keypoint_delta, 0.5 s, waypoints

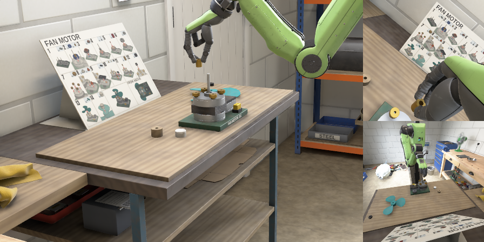R 39 282 1553, -1 100 0, -92 -1 38, 9, tips 15 34 124, 24 58 126, 6 58 125, -10 43 56. Base. Camera 491, -1 29 96, 100 4 0

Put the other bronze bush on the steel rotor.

R525515497494499501511500495t502517494i497489496m500493497r500499500 B500500500
